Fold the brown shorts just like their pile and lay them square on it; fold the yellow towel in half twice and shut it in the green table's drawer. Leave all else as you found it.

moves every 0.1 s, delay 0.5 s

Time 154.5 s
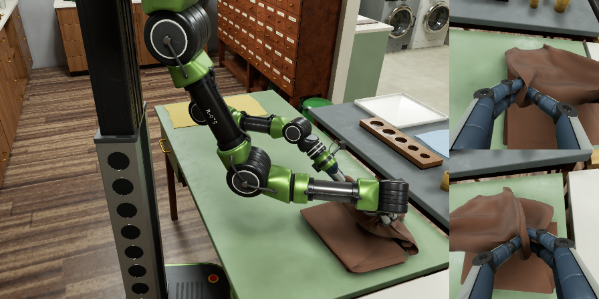C531 R615688461543584532543512411000t500494643i512509646m488508645e515638449 L597688505562577514526496404000t500507642i512492645m488491645e484646560

R482512495499499502500 L483512495
R482512495 L482512495499500501500
R482512496499500502500 L482512495
R482511495499500503500 L482512495
R482511495499500503500 L482512495
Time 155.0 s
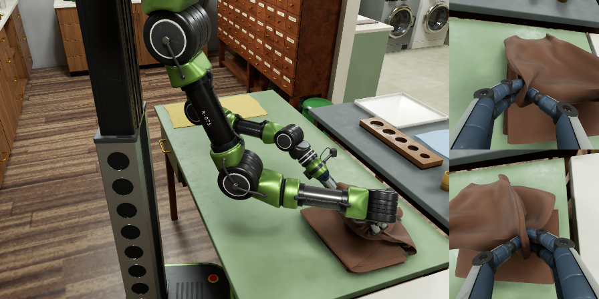C531 R608694459541586532543513411000t500494643i512509646m488508645e510641449 L591693503561578513527495404000t500507642i512492645m488491645e480647561

R482511495499500503500 L481512495
R482511495499500503500 L481511495
R482512495498500504500 L482511495
R483512496498500504500 L482512495
R486510496498500504500 L485511496
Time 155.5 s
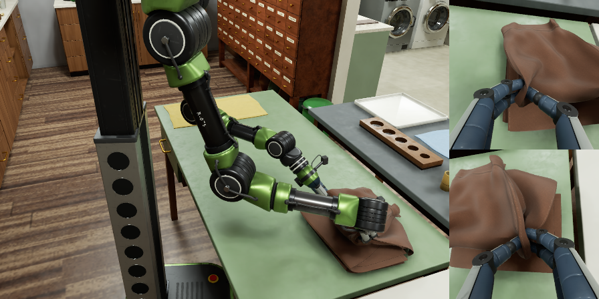C531 R601699456538587531543513411000t500494643i512509646m488508645e505642449 L583699500561579512526495404000t500507642i512492645m488491645e477647563

R489507497498500504500 L488508497
R493504499 L493504498
hold
hold
hold
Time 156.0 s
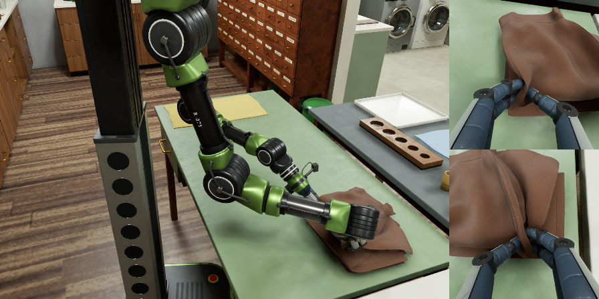C531 R593705454534590529542513410000t500494643i512509646m488508645e501644450 L576704498561578512526495404000t500507642i512492645m488491645e474648565

hold
R498499499 L498499500
R498500498 L498499499
R497500496 L497500497
R497500495 L497500496
R497499494 L496500495
R497500493 L496499495
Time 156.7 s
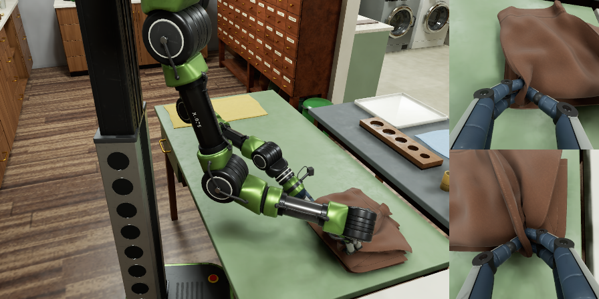C531 R591707453531591528542513410000t500494643i512509646m488508645e500644450 L573707497561579512526495404000t500507642i512492645m488491645e473648565

R497500494 L497499496
R497500496 L497500497
R498499498 L498500498
hold
hold
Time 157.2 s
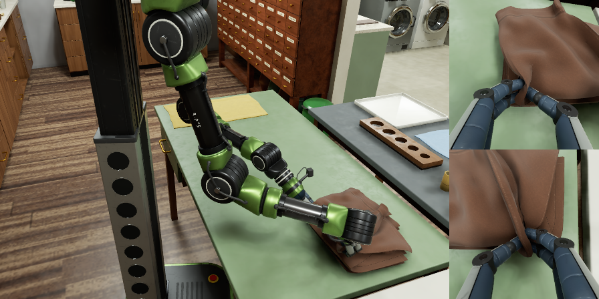C531 R590707451531591528542513410000t500494643i512509646m488508645e500644449 L572707495561578512526495404000t500507642i512492645m488491645e473648565

hold
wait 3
R499499499t500505498 L498499502
R500499498t500502499i500496498m500497499 L498499503t500492496i500508496m500509496
R500499497t500494501i500504499m500505500 L498499504t500503501i500498500m500499500
R500498496t500492502i500505500m500506501 L498499504t500510504i500492502m500493502
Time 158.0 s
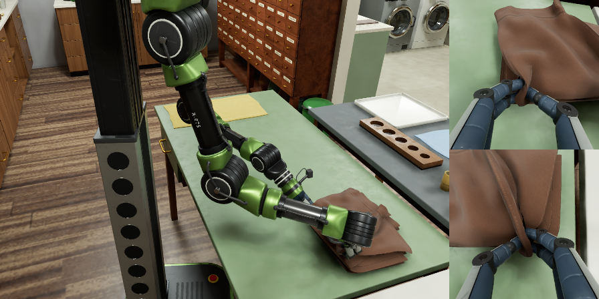C531 R589707449530591528542513410000t500494643i512509646m488508645e500644449 L572707494561579512526495404000t500507642i512492645m488491645e473648565

R500498496t500484502i500514501m500515501 L497499504t500516504i500485502m500487502
R501498496t500490502i500508501m500507501 L497498504t500512503i500490501m500491501
R501498497t500488501i500512501m500512501 L498498504t500513501i500488500m500489500
R501498497t500496500i500504500m500504500 L498498505t500504500i500497500m500497500
R500498498t500492500i500509500m500510500 L498499505t500508500i500491500m500492500
R500498498t500497500i500503500m500504500 L498499505t500503500i500496500m500496500
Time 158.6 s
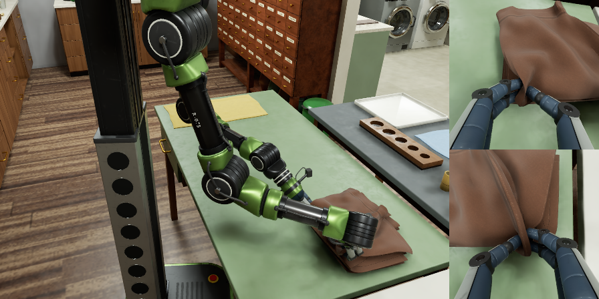C531 R590707448530591528542513410008t500487644i512512646m488512646e501644448 L571707495561579512526495404008t500513644i512488646m488487646e473648565

R500499498t500492500i500509500m500509500 L498499504t500508500i500491500m500491500
R500499497t500497500i500503500m500503500 L498499504t500503500i500496500m500496500
R500499497t500493500i500507500m500507500 L498499504t500506500i500494500m500494500
R500498497 L498499505
R501498497 L498498505
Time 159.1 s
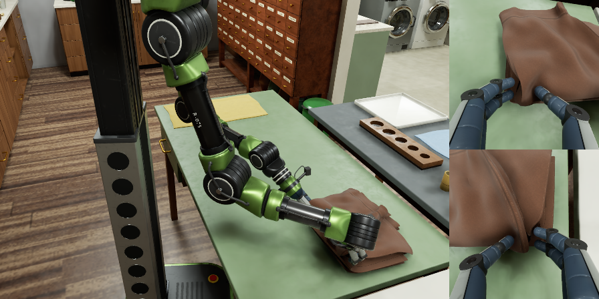C531 R590707446530591528542513410035t500473646i512525647m488525647e502643448 L571706497561579512526495404035t500527646i512475646m488475647e472648567

R501498497 L498498504
hold
hold
R499499500
hold
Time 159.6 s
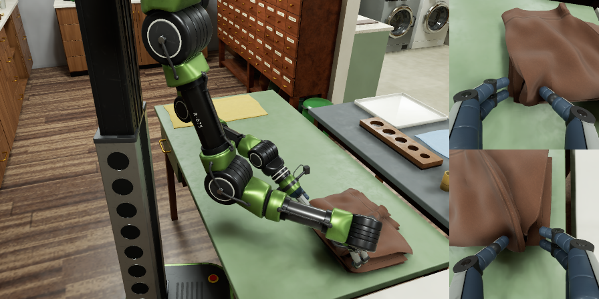C531 R591707445530591528542513410050t500466646i512533647m488533647e503643447 L570706498561579512526495404050t500534646i512467646m488467647e471648568

hold
R494497498 L493498501
R489494495 L487495500
R485486493501500499500 L483486499
R485477494501500498500 L484477498
R489470497502500494500 L489470498501500499500
R494466499503500491500 L495467499501500498500
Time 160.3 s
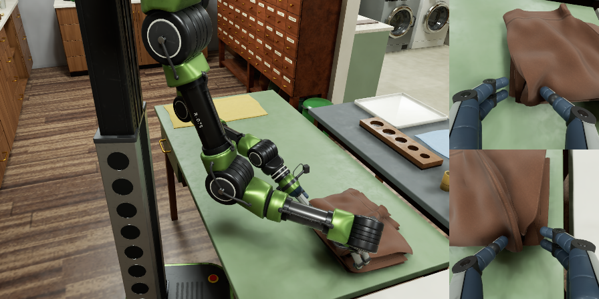C531 R591706444530591528542513410052t500465646i512534647m488534647e503643446 L570706499561579512526495404051t500535646i512467646m488467647e470648568

R497466502504500489500 L499465499501500497500
R499465503505500489500 L501464499501500497500
R499465504505500490500 L502464499501500497500
R501465504504500490500 L503464499502500497500
R505467507504500490500 L508467501502500497500
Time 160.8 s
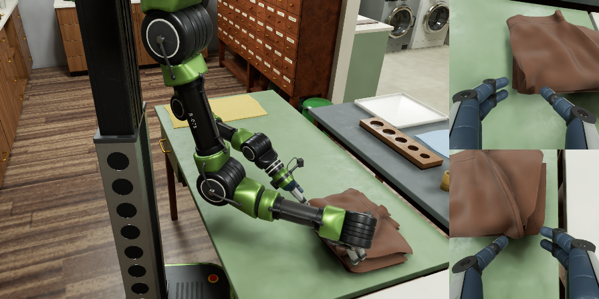C531 R586697442536589530542513410052t500465646i512534647m488534647e497645448 L564697498561578513526495404051t500535646i512467646m488466647e467648571

R510469509504500491500 L513469503501500497500
R516471511503500492500 L519473505501500497500
R519474513503499493500 L522476506501500497500
R518480512502499494500 L520481506
R514486510502500495500 L516486506501500498500
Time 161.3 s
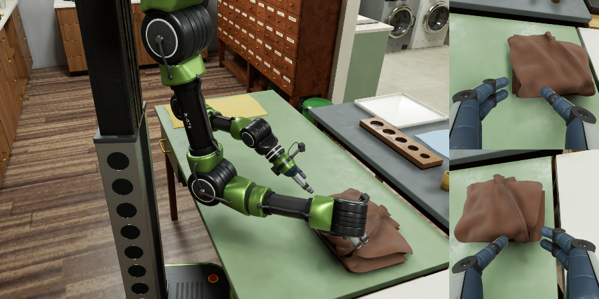C531 R587682443549580535544512411052t500465646i512534647m488534647e492646449 L566681498565575514526496403051t500535646i512467646m488466647e467648571

R508491506
L503496502
hold
hold
hold
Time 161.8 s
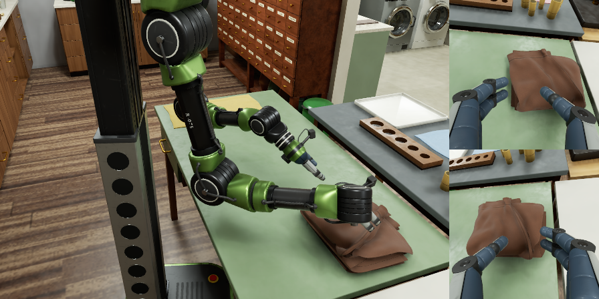C531 R594672447556574538546511412052t500465646i512534647m488534647e494645449 L574672500567573515525496403051t500535646i512467646m488466647e470648568

R503501506499500500500 L499499502
R507503513498500501500 L498499503
R513505521497501502500 L496500504
R517507527496502503500 L496500505
R520508531495502503500 L496500505
R520509532495502503500 L496500506
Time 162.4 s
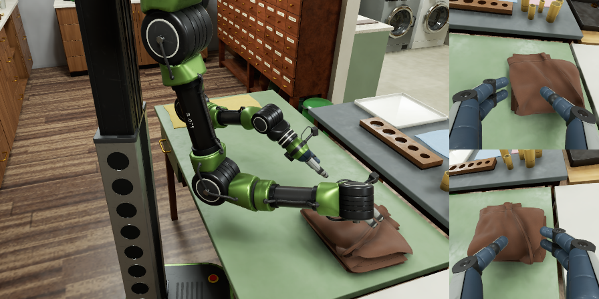C531 R596671448557572538546511412052t500465646i512534647m488534647e495645449 L576671500568572515525497403051t500535646i512467646m488466647e471648567

R520509532495502503500 L495500506
R520509532495502503500 L495500506
R521510532494502503500 L495501506
R521511532494502503500 L495501506
R521511532494502504500 L496501506
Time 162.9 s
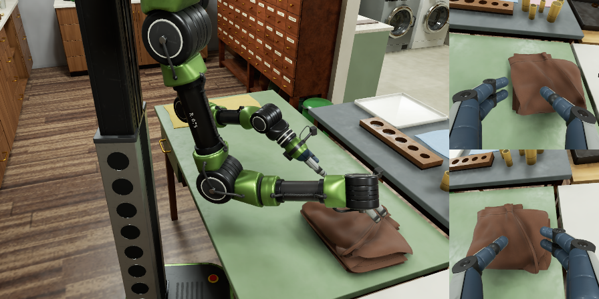C531 R602674457555576534544508411052t500465646i512534647m488534647e498645451 L575671501568572515525497403051t500535646i512467646m488466647e470648568

R520512531493502504500 L496500506
R520513530492502504500 L495500506
R520515530492502505500 L495501506
R520517528493502504500 L495501507
R520520526495502503500 L495501507
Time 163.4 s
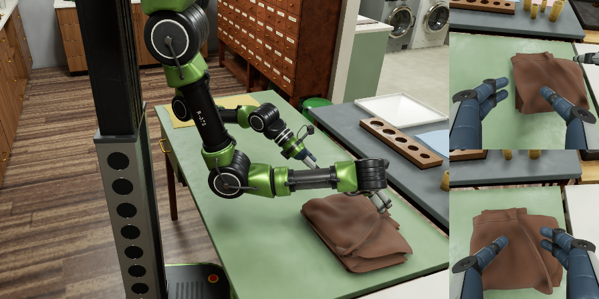C531 R611678470552581526541503409052t500465646i512534647m488534647e504643454 L573672504568572515525497403051t500535646i512467646m488466647e468648570

R519523524 L495501507
R518525522 L494501506
R516527520 L495502506
R514528518 L495502506
R510525512 L496501505
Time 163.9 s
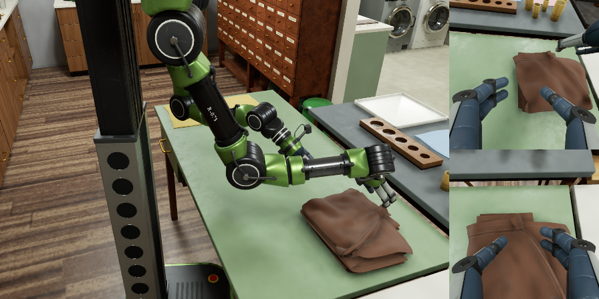C531 R621685483547587515538496408052t500465646i512534647m488534647e515639459 L572672506568572515525497403051t500535646i512467646m488466647e466648572

R505521507 L496501504
R501513503
hold
hold
hold
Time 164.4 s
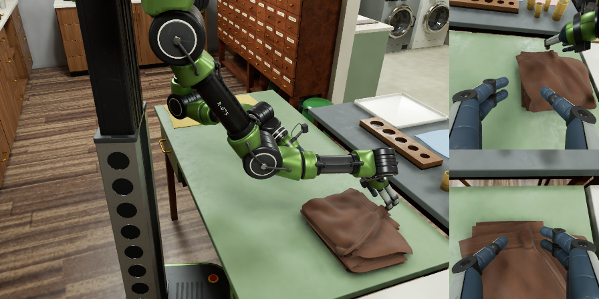C531 R629697492546588513537494407052t500465646i512534647m488534647e524634463 L570673509568572515525497403051t500535646i512467646m488466647e463648574

hold
R499501501
R500503502
R500504503
R499504504
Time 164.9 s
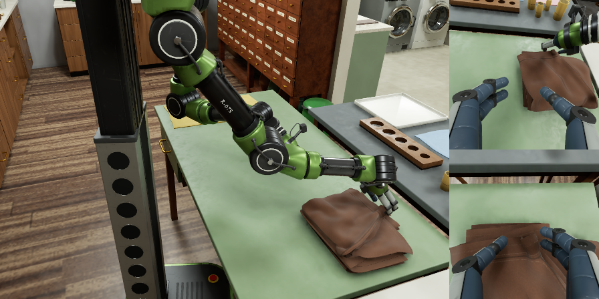C531 R630703494546588513537494407052t500465646i512534647m488534647e527632463 L569673510568572515525497403051t500535646i512467646m488466647e463647575

R499503503
R499502501
R499502500
hold
R499501500
R499501500
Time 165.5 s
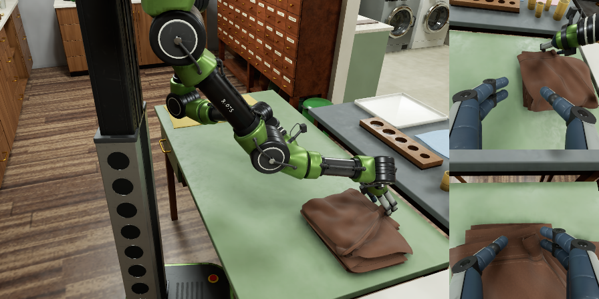C531 R630704495546588513537494407052t500465646i512534647m488534647e528631464 L569673510568572515525497403051t500535646i512467646m488466647e463647575

R499501500
R499501500
R499501500
R499501500
R499501500
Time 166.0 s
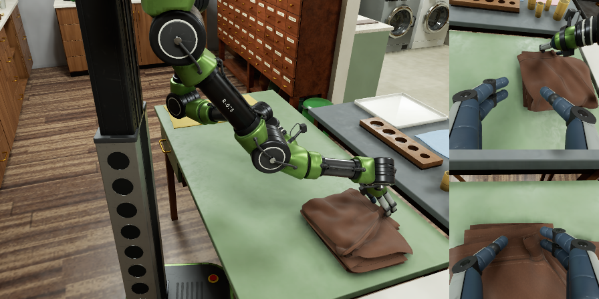C531 R630706495546588513537494407052t500465646i512534647m488534647e529631464 L569673510568572515525497403051t500535646i512467646m488466647e463647575

R499501500
R499501500
R499501500
R499501500
R499501500
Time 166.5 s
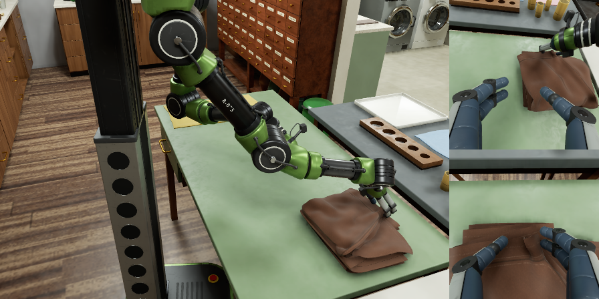C531 R630706495546588513537494407052t500465646i512534647m488534647e529630464 L569673510568572515525497403051t500535646i512467646m488466647e463647575

R499502500
hold
R499502501
hold
R499501500t500501500
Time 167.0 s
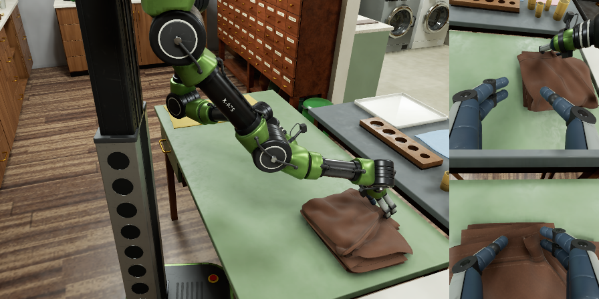C531 R631707495546588513537494407052t500465646i512534647m488534647e529630464 L569673510568572515525497403051t500535646i512467646m488466647e463647575

R499501500
R499502500
R499502500
R499502500
R499499500m500499500
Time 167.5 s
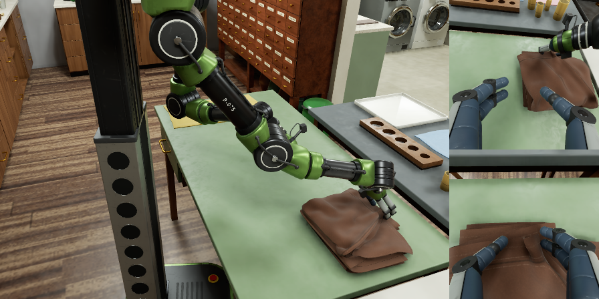C531 R631708495546588513537494407052t500465646i512534647m488534647e530630464 L569673510568572515525497403051t500535646i512467646m488466647e463647575

hold
hold
Rt500500499
hold
hold
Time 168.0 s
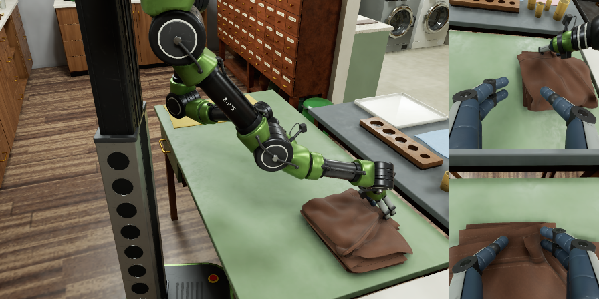C531 R631709495546588513537494407052t500465646i512534647m488534647e530629464 L569673510568572515525497403051t500535646i512467646m488466647e463647575

R499500499
R500500497
R501499495t500500501
R501499493
R502499493
R502499493
R502498493t500502500
R502498492
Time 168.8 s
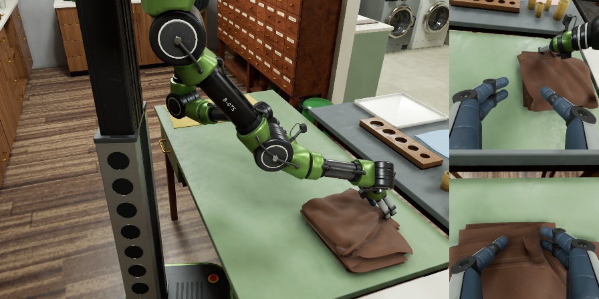C531 R631709495546588513537494407052t500465645i512534647m488534647e531629464 L569673510568572515525497403051t500535646i512467646m488466647e463647575

R503498491t500503500
R503498491
R503498491
R502498491
R502497492
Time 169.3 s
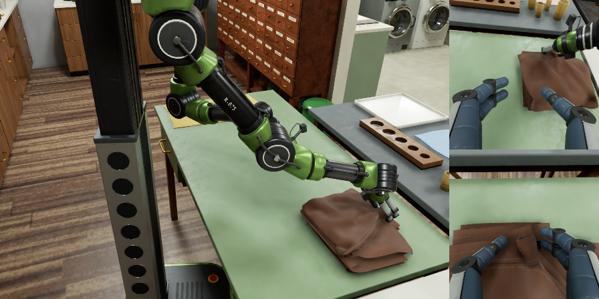C531 R632708492546588513537494407053t500464646i512534647m488533647e532629463 L569673510568572515525497403051t500535646i512467646m488466647e463647575

R502497492
hold
hold
R500499499
Rt500500499
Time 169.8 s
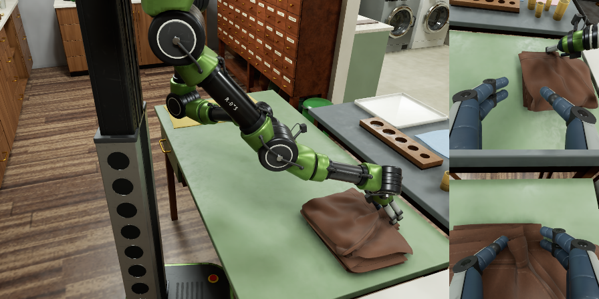C531 R634708488546588513537494407051t500466646i512534647m488533647e533627461 L569673510568572515525497403051t500535646i512467646m488466647e463648575

hold
hold
R500498498
R501498495
R502498493
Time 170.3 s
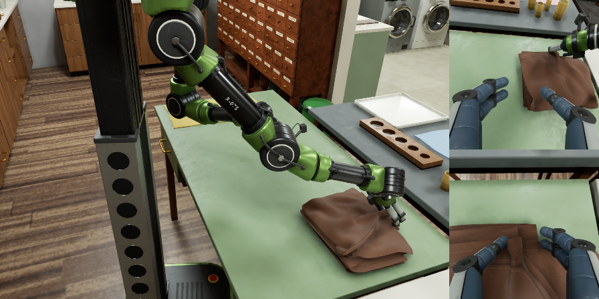C531 R634707486546588513537494407051t500466646i512534647m488533647e534627460 L569673510568572515525497403051t500535646i512467646m488466647e463647575

R502498492
R501498492
R501498492t500500501
R502498492
R502498492
R502498492
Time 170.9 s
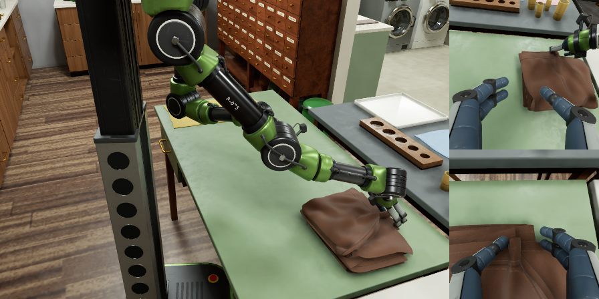C531 R635707484546588513537494407051t500465645i512534647m488533647e535626460 L569673510568572515525497403051t500535646i512467646m488466647e463647575

R502498492
R502499492
R502499492
R502499492
R502498493
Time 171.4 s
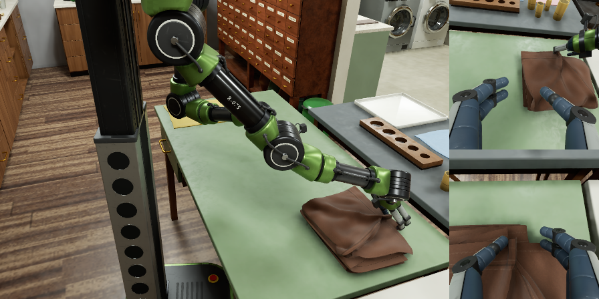C531 R636707481546588513537494407052t500465646i512534647m488533647e537624458 L569673510568572515525497403051t500535646i512467646m488466647e463647575

R501498495
hold
hold
hold
R499498498
